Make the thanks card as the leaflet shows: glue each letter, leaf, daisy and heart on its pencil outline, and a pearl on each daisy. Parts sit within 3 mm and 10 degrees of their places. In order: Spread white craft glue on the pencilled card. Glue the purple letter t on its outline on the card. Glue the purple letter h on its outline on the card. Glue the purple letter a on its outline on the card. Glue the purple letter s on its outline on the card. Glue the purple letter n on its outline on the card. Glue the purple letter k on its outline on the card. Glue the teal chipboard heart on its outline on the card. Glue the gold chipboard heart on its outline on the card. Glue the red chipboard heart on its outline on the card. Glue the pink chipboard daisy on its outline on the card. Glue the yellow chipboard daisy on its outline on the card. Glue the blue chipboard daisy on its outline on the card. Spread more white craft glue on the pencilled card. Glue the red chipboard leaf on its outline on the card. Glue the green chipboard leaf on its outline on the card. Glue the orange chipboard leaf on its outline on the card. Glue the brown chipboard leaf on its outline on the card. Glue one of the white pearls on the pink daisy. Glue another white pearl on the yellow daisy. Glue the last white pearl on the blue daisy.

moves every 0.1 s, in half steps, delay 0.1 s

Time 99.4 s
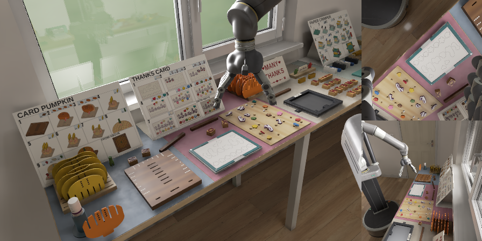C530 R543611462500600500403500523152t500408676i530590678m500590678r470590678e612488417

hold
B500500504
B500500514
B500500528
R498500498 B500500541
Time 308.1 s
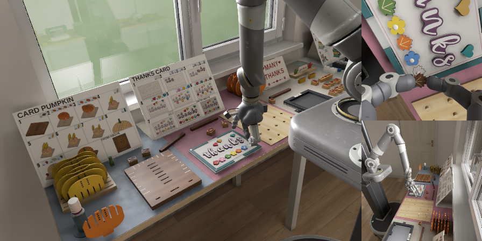C530 R551668480500600506487494599016t500478658i530605671m500517660r470605671e551504445

hold
hold
R502498500500500502500
hold
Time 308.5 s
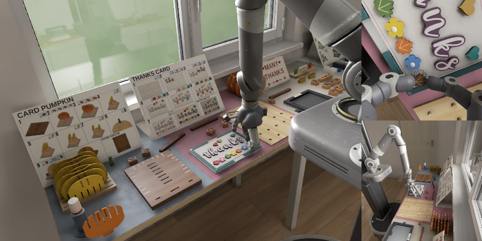C530 R551670480500600506488494599016t500478658i530605671m500517660r470605671e551506448

R500502502t500502499i500501500m500497499r500501500
R498508500498500500500i500503499m500498499r500502499
R498512500498502502500i500504498r500503498
R500512502i500504497r500504497
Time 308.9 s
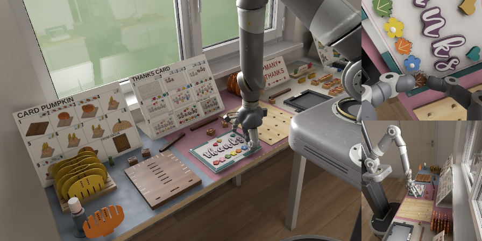C530 R551670480500600505488495599016t500478658i530606670m500517660r470607670e552506450

R502508502i500504497r500505497
Ri500504497r500505497
Ri500504497r500504497
R500502500i500504498r500503498
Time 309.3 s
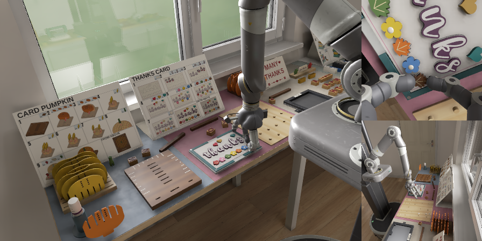C530 R551672481499600505489495599016t500478658i530612667m500518660r470612667e554507454

Rt500501499i500503498
Rt500501500i500501500m500499500r500501500
Rt500501500i500497501m500499500r500498501
Rt500499500m500501500
Rt500498500i500498501m500502500r500498501
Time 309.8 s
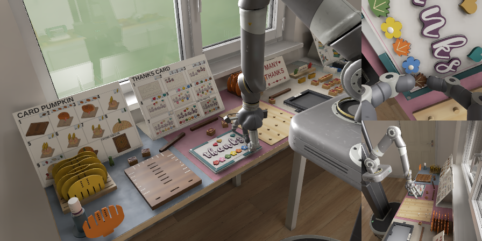C530 R551672481499600505489495599016t500478658i530614665m500518660r470615665e554507454

hold
Rm500502500
R500492500
R500474500
R509456509500492500500t500502500i500512491m500499500r500512491
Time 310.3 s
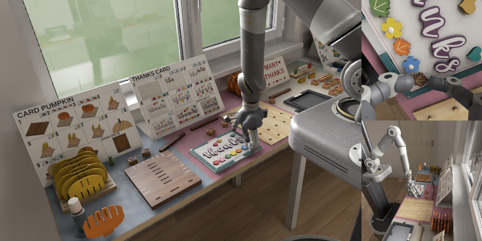C530 R551671481499600505489495599020t500476658i530612666m500520660r470613666e554507453

R526446527500476498500t500502499i500509494m500498499r500509493
R546452543500460498500t500502500i500510492m500499500r500510492
R562474546498450500500i500501499m500499499r500502498
R575490547498446500500t500501500r500501499
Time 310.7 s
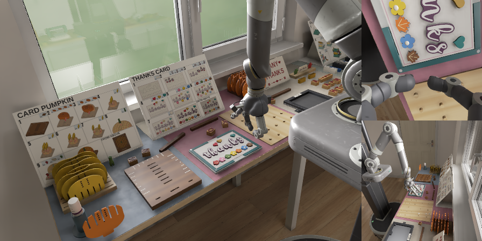C530 R556661486498600505472495596018t500478658i530623659m500519660r470621661e558500447

R572496561500440500500m500499500r500499501
R564498587500434500500i500502498m500499500r500497502e552514558
R548502611500436498500r500497503e531528556
R526502624500444498500i500507493r500503497e519536556
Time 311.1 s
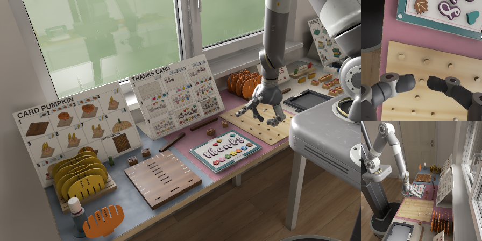C530 R572660500496600503432495573016t500478658i530617664m500518659r470621660e573500460

R506500626500452500500t500501500i500506495m500499500r500502499e509542553
R494498628502458500500i500505496r500499500
R490500628502460500500i500506494r500502498
R486500629500462500500i500503497m500499500r500499500
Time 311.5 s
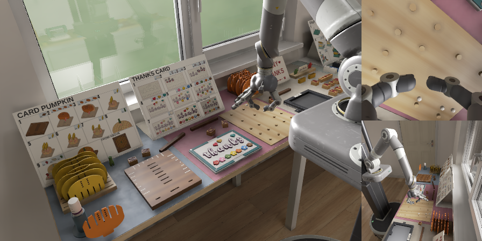C530 R574660531496600501407496537015t500479658i530620661m500517659r470620661e575509472

R487502623502464500500t500502500i500504496m500500501r500504496
R490508612502466502500t500501500i500503497m500499500r500501500
R495516589502472502500i500503497r500499502
R502526560502480502500t500501500i500505496m500500501r500502499
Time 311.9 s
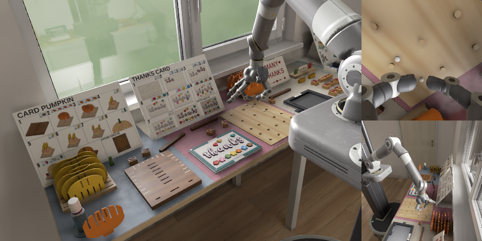C530 R572661557496600499401496511013t500480658i530619662m500517660r470624658e578523484

R500524530502488502500i500508493
R499512510m500501500
Ri500504496
R500498500
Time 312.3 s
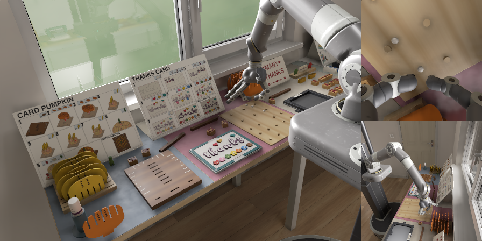C530 R573665563496600499400496503013t500481658i530625657m500517660r470625657e580532489

hold
hold
R500512498502500500500
R500524498502498498500
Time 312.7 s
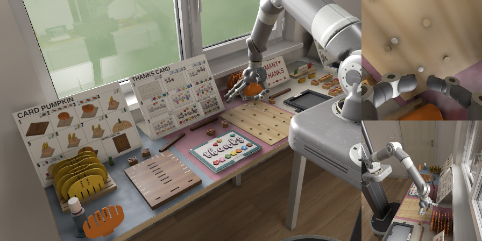C530 R573665563496600499400496503013t500481658i530625657m500517660r470625657e580531489

R500532498
R500534500
R500528500e493518505
R500518500
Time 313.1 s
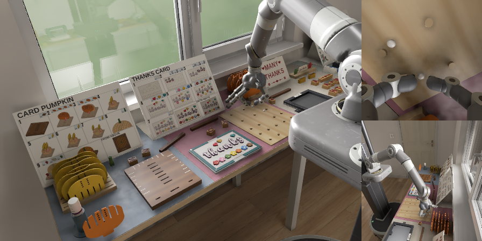C530 R573672563497600500400497502013t500481658i530625657m500517660r470625657e580535491

R498510498
hold
hold
R500500500t500504500m500496500
Rt500505500
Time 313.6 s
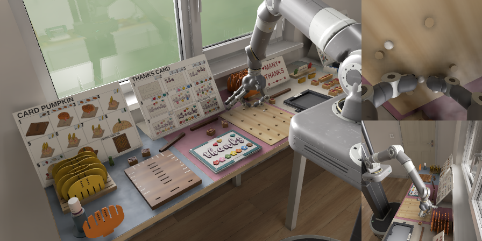C530 R573674563497600500400497502013t500481658i530625657m500517660r470625657e579537491

Rm500495500
Rt500504500m500495500
Rt500504500m500495500
Rt500499499m500499499
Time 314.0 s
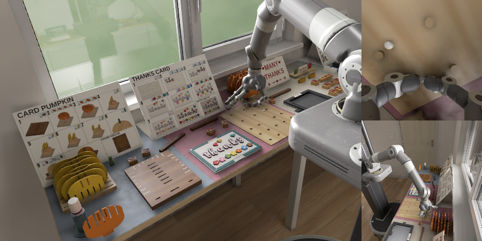C530 R573674563497600500400497502005t500485658i530625657m500513660r470625657e579537491

Rt500501498i500496504m500496497r500497502
Ri500493506r500493506
Rt500503499m500495498r500492507
Rt500503499i500492506r500492506
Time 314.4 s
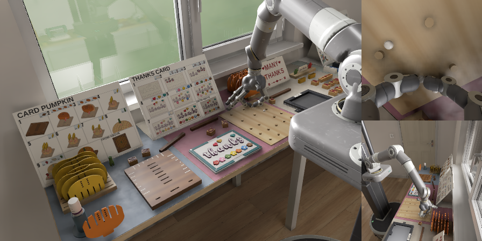C530 R573674563497600500400497502005t500484658i530621661m500512660r470621660e579537491

Ri500492506r500492506
Ri500492506r500493505
Ri500492505r500492505
R500498500i500492505
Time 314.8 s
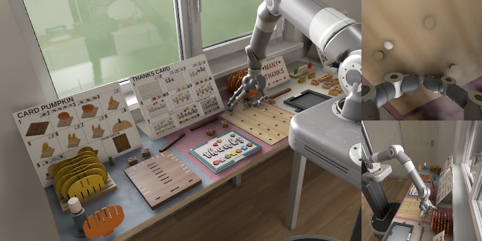C530 R572674563496600500400496502004t500484658i530613666m500512660r470612667e579537491

R502486500
R502470498i500492505m500496498r500495503
R498446496i500494503
R493424489i500497502
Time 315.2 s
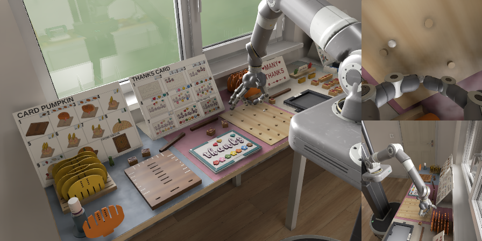C530 R573669562496600500400496502004t500484658i530605671m500512660r470605671e579534490

R484410470500502500500r500499500
R475408447500504500500
R462422424500504500500
R452440407498506498500i500501499r500502499e472426425
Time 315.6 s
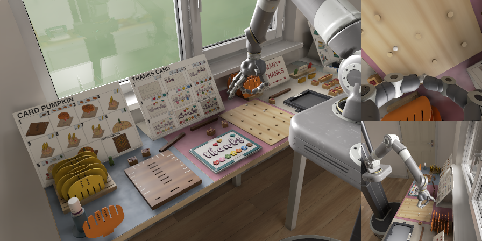C530 R568650554496600501400496504004t500484658i530604672m500512660r470603672e578518481

R448462396498506498500e468438425
R446478392498506500500e471448429
R446490390498506500500e474456435
R446496390498506498500e476464437
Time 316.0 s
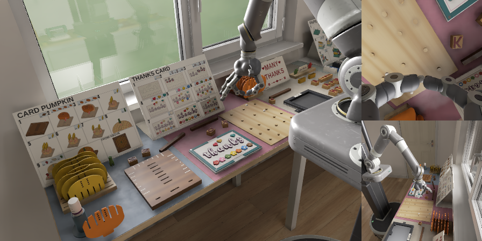C530 R557642531496600502400496508004t500484658i530604671m500512660r470605671e573504464

R445500388498506498500e478468436
R445500388498506500500e478472436
R446500390498506500500e478474438
R446500390498506498500
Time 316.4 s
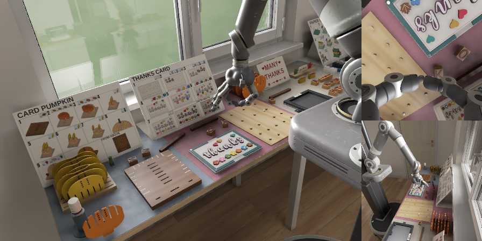C530 R545642507496600502401496513004t500484658i530604671m500512660r470605671e567496450

R446502390498506498500
R446504390498506500500
R448514392500506500500
R448528396500506500500
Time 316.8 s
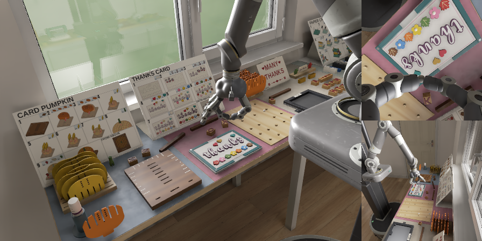C530 R532643482497600501402497518004t500484658i530604671m500512660r470605671e563492436

R454552405498506500500
R462572420498504500500
R473582445
R484580468
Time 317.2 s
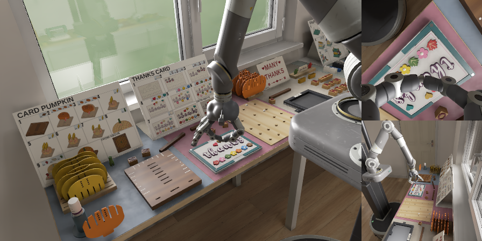C530 R523656463498600501403497522004t500484658i530605671m500512660r470605671e553496430

R492564485
R499544496500502502500
R500522500
hold
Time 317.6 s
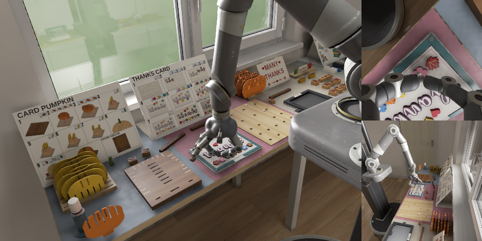C530 R521669460498600501403497523004t500484658i530605671m500512660r470605671e544505435

hold
hold
R502506500t500502499i500501500m500497498r500501500
R502512500i500502499r500502499
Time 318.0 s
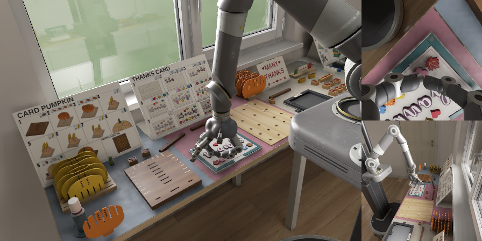C530 R521669460497600501403497523004t500484658i530605671m500512660r470605671e544506436

R502512500i500504498r500503498
R502510500i500504497m500498499r500504497
Rt500501499i500505497r500505497
R500502500i500505497r500505497
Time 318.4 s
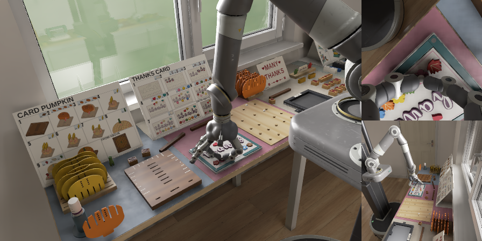C530 R522671460497600502403497523005t500485658i530608669m500512660r470608669e543507438

Ri500504497r500504497
Ri500503498r500503498
Rt500501500
Ri500500501m500499500r500500501
Rt500499500m500501500r500498502
Rt500498500m500502500
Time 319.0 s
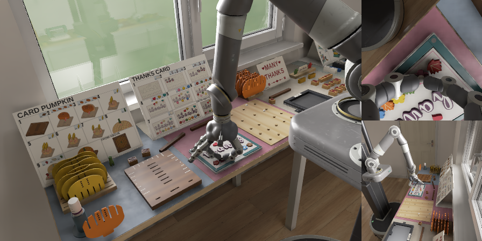C530 R522671460497600501403497523005t500484658i530614666m500512660r470614665e543507438

Rr500498501
Rt500498500m500502500
R500498500
R500482500
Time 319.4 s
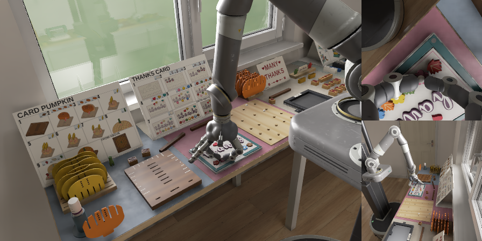C530 R522671460497600501403497523008t500483658i530613667m500514660r470612668e543508438

R502464502t500498500i500504497m500502500r500504497
R510442513500496500500i500506495m500502500r500508494
R522430527500492500500t500499500i500507495r500510492e543452472
R549438548502484500500i500507494r500509493e554456495
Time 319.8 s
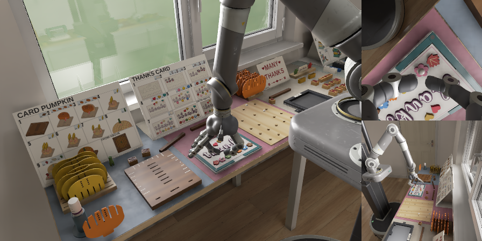C530 R522664461497600502402496522011t500481658i530615665m500516660r470615665e547502435

R575456565504476498500i500507494r500506495
R592478573504472498500
R596494572504470499500r500501499
R591500579504470499500i500504497r500502498
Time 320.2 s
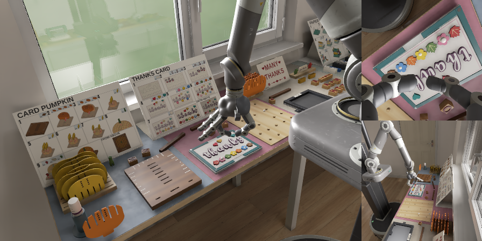C530 R534654472497600503400496508012t500481658i530620661m500517660r470624658e561494439

R582500590504472499500
R567500600504474499500
R552500608504476501500r500503497
R537500616504478501500
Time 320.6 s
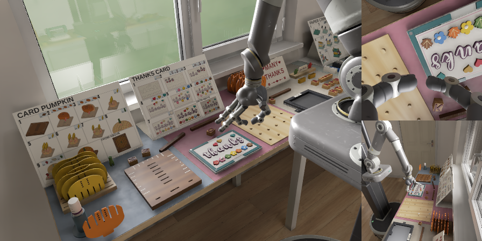C530 R555654493495600505402496482012t500481658i530624657m500517660r470622659e575494453

R528500621504478499500e527530553
R518500623504480499500e521536552
R512500624504482501500r500504496e523540554
R510500624504482501500e521542554
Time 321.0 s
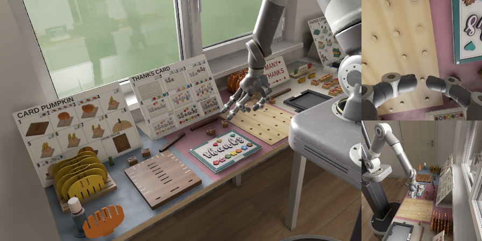C530 R562654520494600507406497466012t500481658i530625657m500517660r470622659e583501466

R508500624502482502500e521548556
R508502624502482504500e521554556
R510508622504484503500e521562556
R512522607504484501500
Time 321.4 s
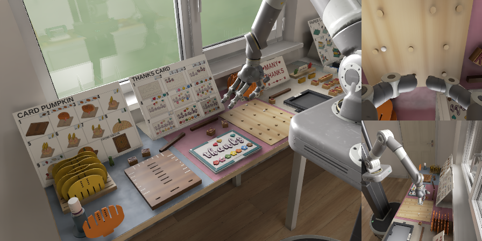C530 R564654547491599507412496452012t500481658i530625657m500517660r470622659e588512479

R511538587504486501500
R509546555504492501500
R505546526504496501500
R501528506
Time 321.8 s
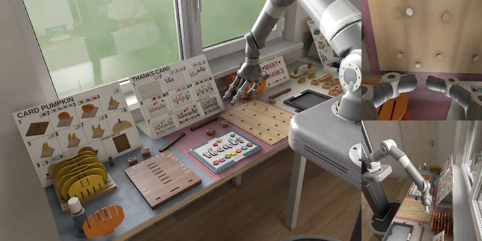C530 R566660566490599507417496444012t500481658i530625657m500517660r470622659e591527490

R500508500
hold
R500500500500500500500
hold
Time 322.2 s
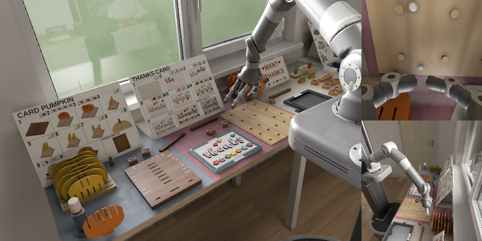C530 R567665568489599508418496443012t500481658i530625657m500517660r470622659e592530491

hold
R500512498
R499524496
R500532498
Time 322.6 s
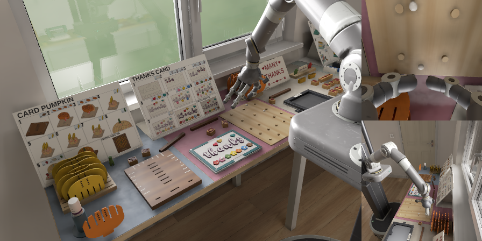C530 R567666568490599508418496443012t500481658i530625657m500517660r470622659e592530491

R500534500502500500500
R502528498
R500520498
R500508500
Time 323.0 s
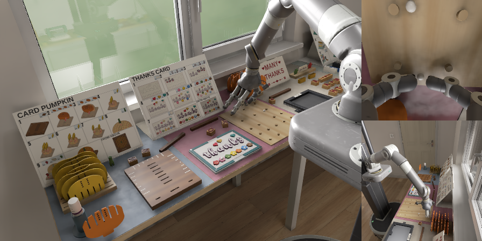C530 R567673567490599508418496443012t500481658i530625657m500517660r470622659e591535493

hold
Rt500504500m500496500r500503498
Rt500505500m500495500
Rm500495500
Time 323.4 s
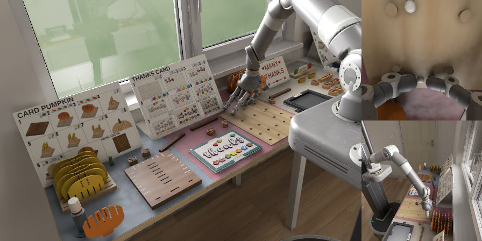C530 R567674567490599509418496443012t500481658i530625657m500516660r470623659e591535494

Rt500504500m500495500
Rt500499500m500499500
Rt500500499i500498502m500497498r500498502
Rt500502498i500493506m500495496r500493506
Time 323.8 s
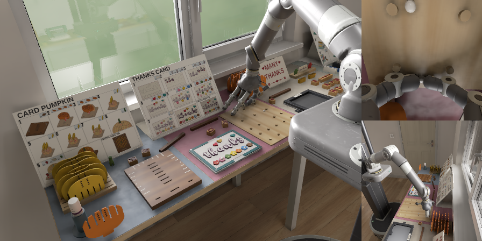C530 R567674567490599509418496443004t500485658i530625657m500513661r470624657e591535494

Rm500495497
Ri500492506r500492506
Rt500503498i500492506r500492506
Ri500492506r500492506
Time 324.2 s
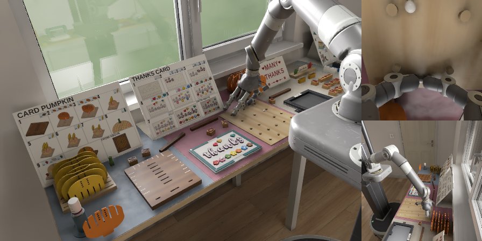C530 R567674567490599509418496443004t500484658i530619662m500512660r470618663e591535494

R500498502i500492506r500492505
R500484502i500492505r500492505
R499468496i500492505m500496498r500493504
R493448477i500492505r500494503
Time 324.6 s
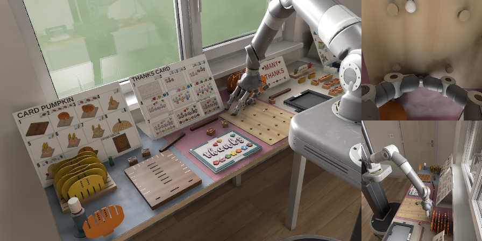C530 R567673567489599508418496443004t500484658i530614665m500512660r470609669e592534493

R484440452500498500500i500494504r500497502
R471452417500494500500
R463474388498494500500
R460488376498492500500i500500499r500501500
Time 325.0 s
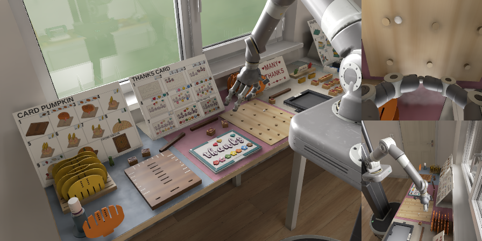C530 R563661557489599509419496441004t500484658i530604672m500512660r470603672e591521486

R460496376500492498500e467448450
R460500374500492498500e461456451
R458500374498492500500e466460452
R460500374498492500500i500501500r500501499e468466454
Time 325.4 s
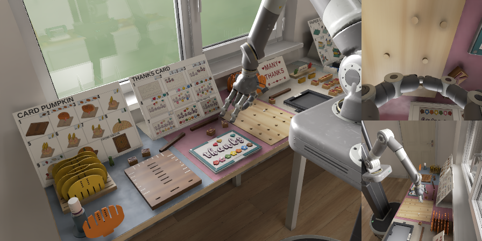C530 R554660529489599509423497437004t500484658i530603671m500512660r470605672e585508475

R460500374498492500500
R460500374498492500500
R460500374498492500500
R460502376498494500500
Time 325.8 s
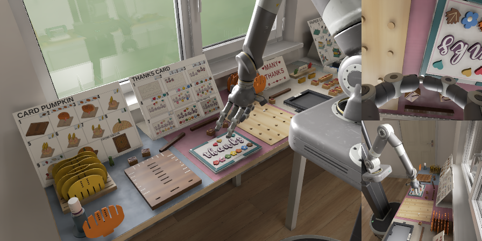C530 R545660501488599508426497432004t500484658i530605671m500512660r470605671e577501464

R460504378498494498500
R464516392500492498500
R470528411500494500500
R483538446
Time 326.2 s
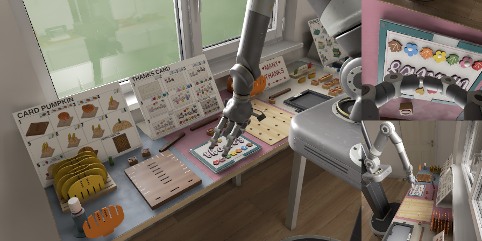C530 R536661475488599507430497429004t500484658i530605671m500512660r470606671e565498452

R493538475498498500500
R497524492
hold
hold
